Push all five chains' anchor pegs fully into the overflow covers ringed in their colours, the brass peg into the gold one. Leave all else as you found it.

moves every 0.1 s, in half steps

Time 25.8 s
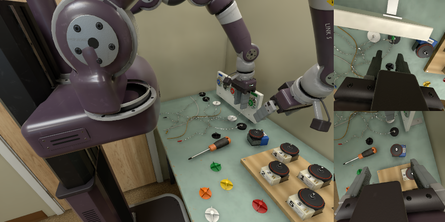C532 R574583359489583554598500519094e540479324 L569604408500600500525500403034e524490408

L412496479500554500500
L426506483500578500500
L436512485501590501500
L443512487501594501503
L443512487500594500500
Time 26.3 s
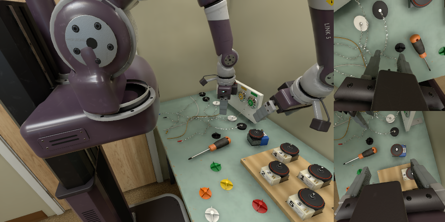C532 R574583359489583554598500519094e540479324 L548605403500600500456500410041e520483404

L441514485500594500500
L441512485500594500500
L443512487501594501503
L443512487501594501500
L443514487500592500500
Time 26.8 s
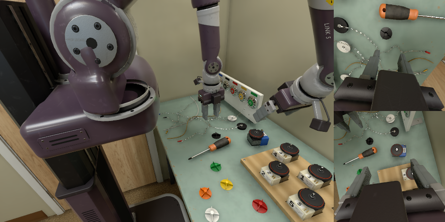C532 R574583359489583554598500519094e540479324 L533609399500600500403500476044e518483401

L444514488500592500500
L444512488500590500503
L443514487500590500500e492512485
L443518487500592500500
L441526488500594500500
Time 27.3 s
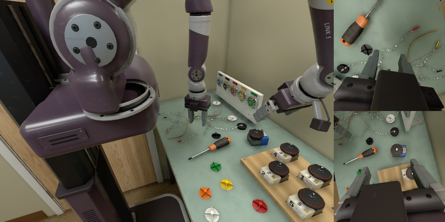C532 R574583359489583554598500519094e540479324 L518613395500600500418500557047e515486396

L444532485500594500500
L446538487500590500500
L450542489499582499500
L459536491499564499500
L471524494500544500500
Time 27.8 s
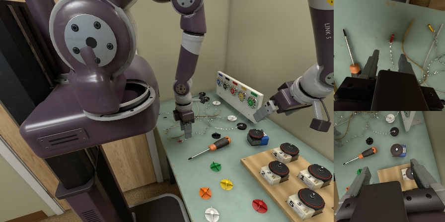C532 R574583359489583554598500519094e540479324 L505623392500600500481500598047e514497390

L485512498500524500500
hold
hold
hold
L493510501500496500472
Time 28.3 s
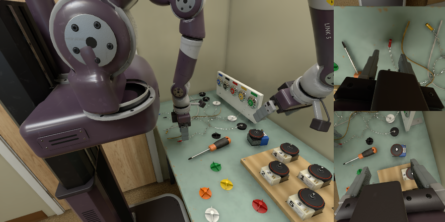C532 R574583359489583554598500519094e540479324 L503625391500600500491500600047e514498389

L489524502500494500500
L491530502
L496526501499498499500
L499516501
L497508500
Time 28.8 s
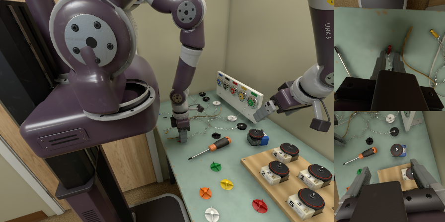C532 R574583359489583554598500519094e540479324 L502632392500600499488501599019e514505389

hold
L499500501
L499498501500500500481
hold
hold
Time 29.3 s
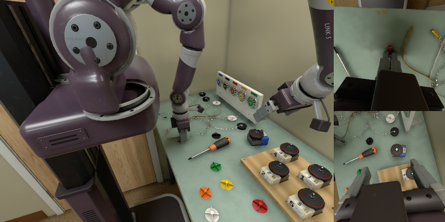C532 R574583359489583554598500519094e540479324 L502632392500600499488501599007e514506389

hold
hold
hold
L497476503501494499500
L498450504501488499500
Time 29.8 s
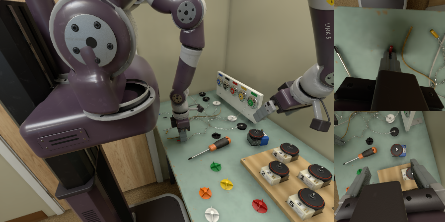C532 R574583359489583554598500519094e540479324 L502630392500600500487500599005e514504388

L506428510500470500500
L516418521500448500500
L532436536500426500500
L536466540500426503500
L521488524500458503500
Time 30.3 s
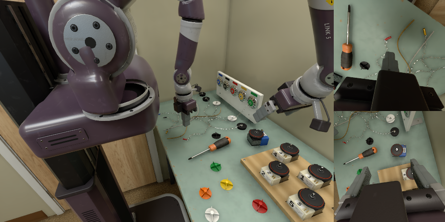C532 R574583359489583554598500519094e540479324 L508614398500600500442501581000e514487397

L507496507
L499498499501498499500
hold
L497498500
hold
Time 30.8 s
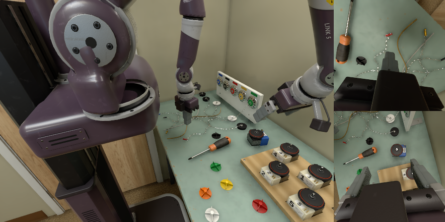C532 R574583359489583554598500519094e540479324 L509614399500600500437500578000e514487398

L499500501500502500540
L499506496500514500540
L499514490500530500535
L500524484500550500500
L500532482500566500500
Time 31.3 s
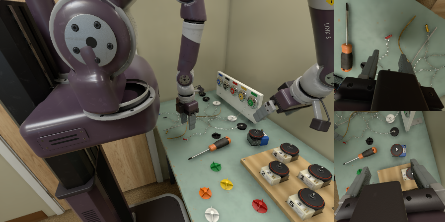C532 R574583359489583554598500519094e540479324 L509617397500600500455500589048e514490396

L501534480500572500500
L501532480499568499500
L500524484499552499500
L499516490500534500500
L499506496500516500500
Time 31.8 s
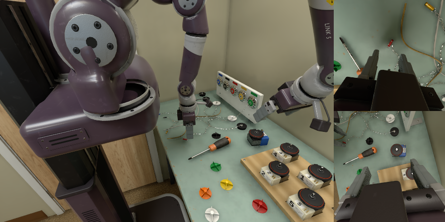C532 R574583359489583554598500519094e540479324 L509624392500600500504500600048e515498391

hold
hold
L497500503500496500471
L498502507500478500500
L501504510499456499500
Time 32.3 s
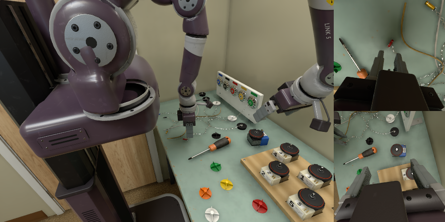C532 R574583359489583554598500519094e540479324 L509625393500600500502500600019e515498391

L501508513499434499500
L499510517500418500500
L502510520500412500500
L503510519500416500500
L501518513500440500500
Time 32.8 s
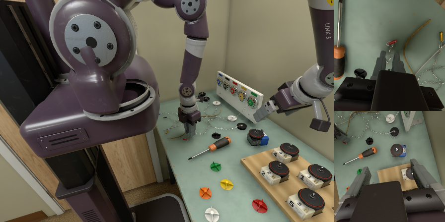C532 R574583359489583554598500519094e540479324 L510628396500600500442500581019e516501396

L498526507500466500500
L497520503500486500500
L499510501500496500481
hold
hold
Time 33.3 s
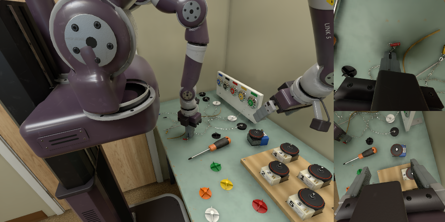C532 R574583359489583554598500519094e540479324 L510632398500600500425500566004e517505397

hold
L500498503
L509494513500502500500
L521490524500504500500
L528490531500506500500
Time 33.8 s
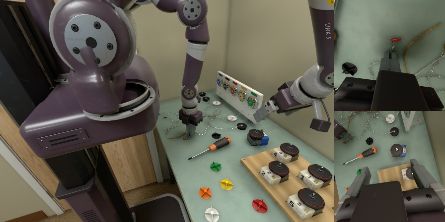C532 R574583359489583554598500519094e540479324 L512632399500600500425500567004e517504400

L532494536500506500500
L531502532501504499500
L525506526501504499514
L513504515
hold
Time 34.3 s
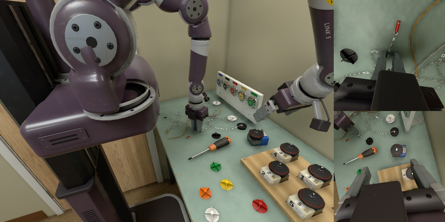C532 R574583359489583554598500519094e540479324 L520632407500600500429500570018e519504408

L499500501
L499498501
L497484500
L492470494500504500520
L480468478500512500500
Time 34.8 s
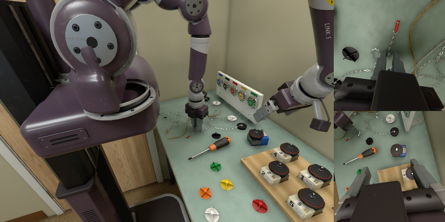C532 R574583359489583554598500519094e540479324 L520629407500600500429500571026e518501407

L468476461500518500522
L468484461500518500500
L473492470500514500500
L485496486
hold
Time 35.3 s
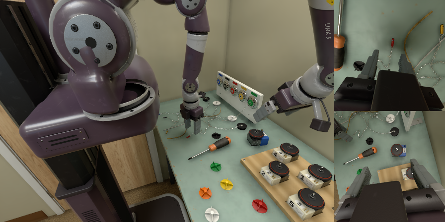C532 R574583359489583554598500519094e540479324 L513625399500600500439500579048e516498399

L499500501
hold
L497500500500500500472
L492510497500492500500
L488524495500486500500
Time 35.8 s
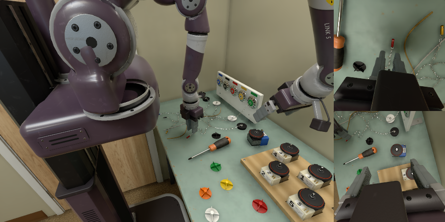C532 R574583359489583554598500519094e540479324 L513626399500600500437500578020e517499399

L489530497500488500500
L493528498500492500500
L496518498
L497510500
hold
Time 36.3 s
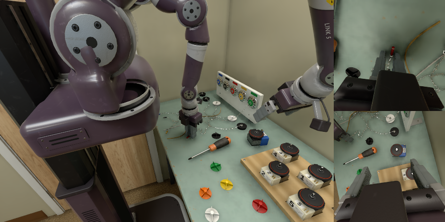C532 R574583359489583554598500519094e540479324 L512632398500600500432500574020e517505398

hold
L500498500499500499480
hold
hold
hold
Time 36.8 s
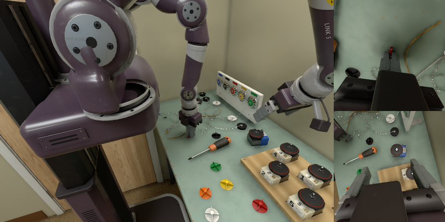C532 R574583359489583554598500519094e540479324 L512633398500600500432501574005e517505398

L497498500
hold
hold
L499474501501496501500
L500446503501488501500
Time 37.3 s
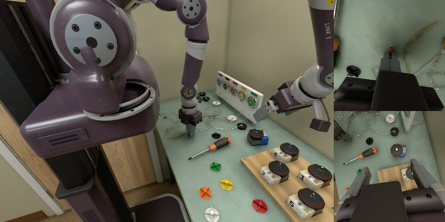C532 R574583359489583554598500519094e540479324 L512629398500600500431500572005e517503398

L509422513500468500500
L520416525500448500500
L533434540500426503500
L544460552500408503500
Re499502499 L552474558500400500500e515476556
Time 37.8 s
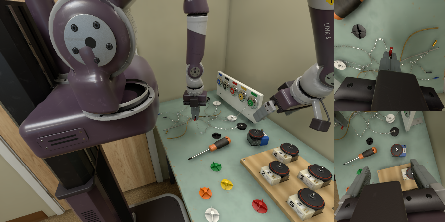C532 R574583359489583554598500519094e540479324 L520613408500600500402500518005e515486407

L553476560500400500500
L552478558500400500500
Re500500500 L548478557500398500500e497490545
L546478558500400500500
L550478560501402499500
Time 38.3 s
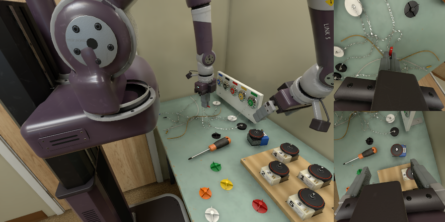C532 R574583359489583554598500519094e540479324 L534607423500600499427499432005e516482419

L552478558501402501500
L550478557501400501500
L555480556501402499500
L562482555501408499500
L568490547500428500500
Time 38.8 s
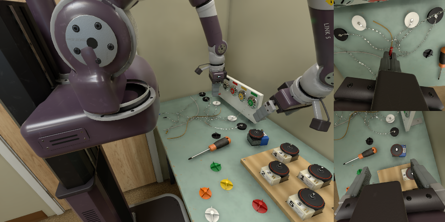C532 R574583359489583554598500519094e540479324 L550603438499600500505500400005e517483428

L572498535500448500500
L564504524501468499500
L551504516500482497500
L529502506
hold
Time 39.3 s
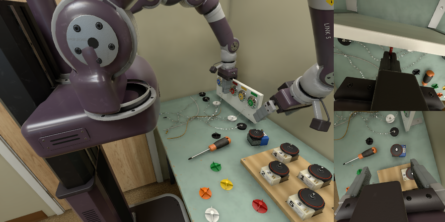C532 R574583359489583554598500519094e540479324 L563604443499600499527500404005e521492430

L499498499501500499500
L496498498
hold
hold
hold
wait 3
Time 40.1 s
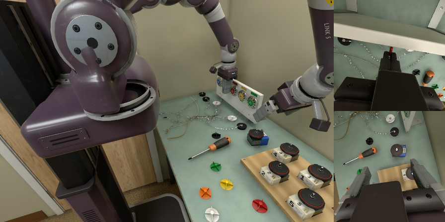C532 R574583359489583554598500519094e540479324 L563604443500600500527500404005e521492430

L504502499
L509506498499500501500
L508506500
L507500502
L504498502
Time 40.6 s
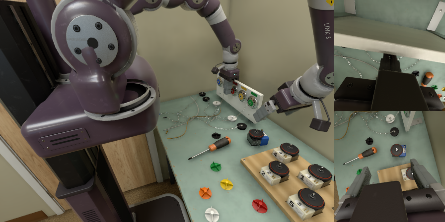C532 R574583359489583554598500519094e540479324 L565605443499600499527500404005e521495430

L504498502
L504498502
L503498500
L503498500
hold
hold
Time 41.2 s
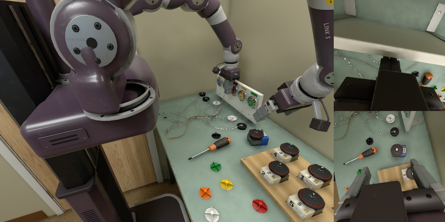C532 R574583359489583554598500519094e540479324 L566605443498600499527500404005e522496430

L504498502500500500500
L510496502
L513496502500500500500
L514498504
L517498504
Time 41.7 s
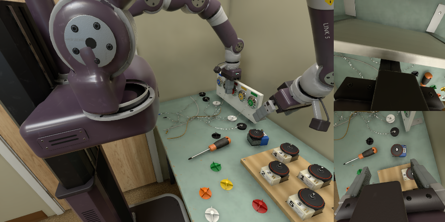C532 R574582359489583554598500519094e540479324 L567605444497600499527500404005e522498430

L517496504
L517496504
L511496503
L503496500
L499496499
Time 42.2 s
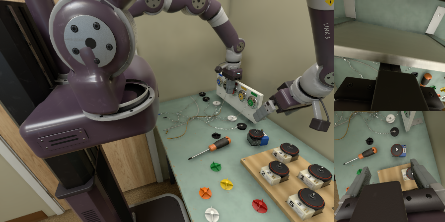C532 R574583359489583554598500519094e540479324 L568605444497600499527500404005e523499430

hold
hold
L499496499
hold
L499496499500500500517
hold
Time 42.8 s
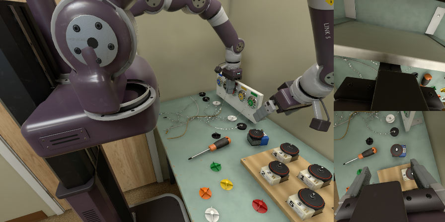C532 R574583359489583554598500519094e540479324 L568605444497600499527500404020e523498430

hold
hold
L494498500500500500506
L476494494
L452488489500498497509
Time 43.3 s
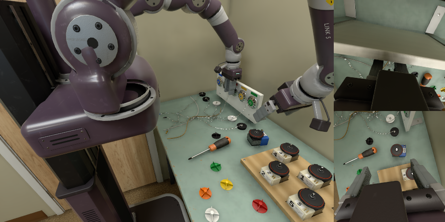C532 R574583359489583554598500519094e540479324 L568605444497600499527500404028e522496430

L426488486502486496500
L409490488502468496500
L408498496501440499500
L416508508499418501503
L421514511499408501500
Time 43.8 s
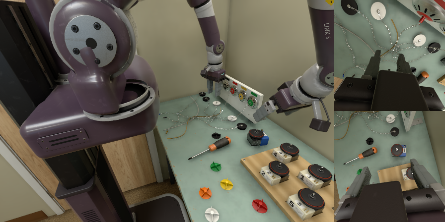C532 R574582359489583554598500519094e540479324 L545604442501600500563500422040e515484432

L423514512499408501500
L421514511499408501500
L421514511499406501503
L421512511501406501500
L421512511501408501500
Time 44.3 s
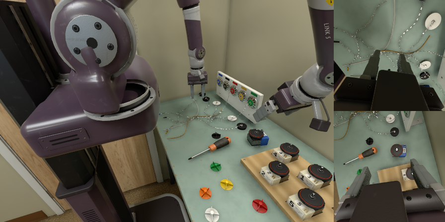C532 R574583359489583554598500519094e540479324 L525608445500600500600500498043e510482438

L423514510500408500500
L421514511499408501503
L423512512499408501500
L421514511499406499500
L422516508500408497500
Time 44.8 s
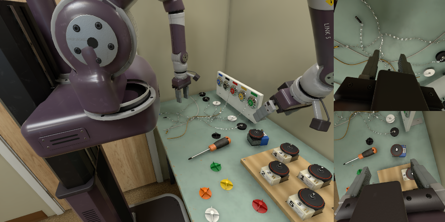C532 R574583360489583554598500519094e540479324 L505612448500600500566500575046e496485442

L422516505500414500500
L449512503500446503500
hold
hold
L485506498500488500503
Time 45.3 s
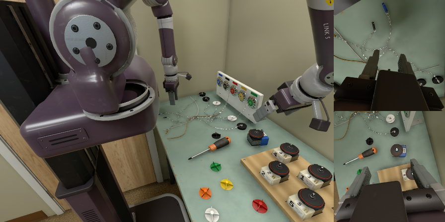C532 R574583360489583554598500519094e540479324 L495614449500600500530500595046e488487443

L454520503500452500500
L437528508500430500500
L446526508500438500500
L461522505501454501500
L469520504501464501500
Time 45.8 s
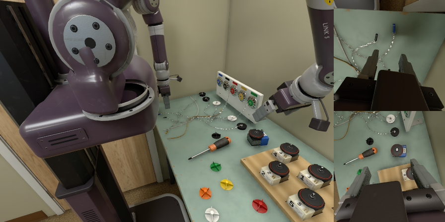C532 R574582359489583554598500519094e540479324 L484620451500600499484501599049e478494444

L469520504501466501500
L469518501501466501500e490518519
L472516501500470500500e498514528
L483512499501480499500e500510524
L493504498
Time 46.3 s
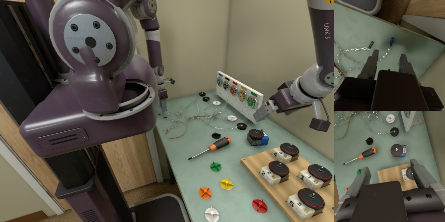C532 R574583359489583554598500519094e540479324 L477625452500600500459500591049e475498448

L499498499500498500500
hold
hold
L492512494500508500471
L488524489501514499500e508524515
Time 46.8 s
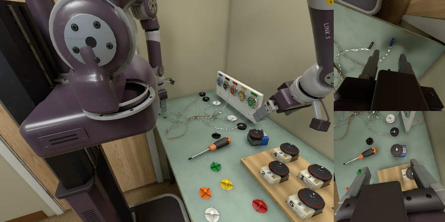C532 R574583359489583554598500519094e540479324 L477626451500600500459500591031e475499449

L489528491501512499500e513530523
Re501502501 L493528493500508500500e512528519
L496520496
L497508497
L499502499
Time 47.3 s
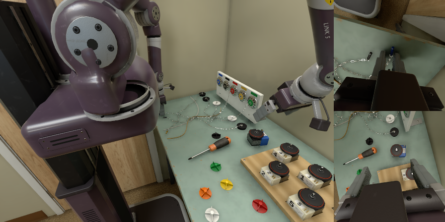C532 R574582360489583554598500519094e540479324 L475632450500600500465500594020e477505452

hold
hold
L499498499500500500480
hold
hold
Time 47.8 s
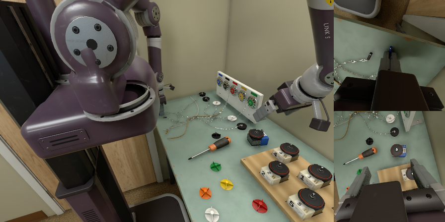C532 R574583360489583554598500519094e540479324 L475632449500600500465500594005e477505452

hold
hold
hold
hold
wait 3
Re499500499 L499476499501504499500e505478503
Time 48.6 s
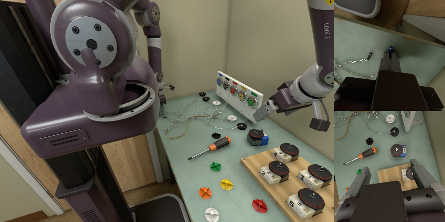C532 R574583360489583554598500519094e540479324 L475632449500600500466500594005e477505452

L501450499501510499500
L513428502500528500500
L524418506499548501500
L545434514499572501500
L561460521499588501500
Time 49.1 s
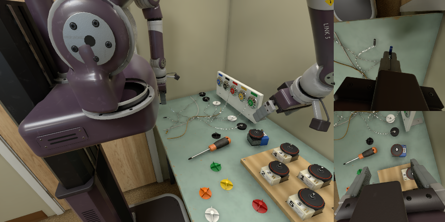C532 R574583359489583554598500519094e540479324 L483615452500600500508500600005e479488450

L569476524500594500500
L569480524500596500500
L568482522500596500500
L570484521500594500500
L570484521500594500500
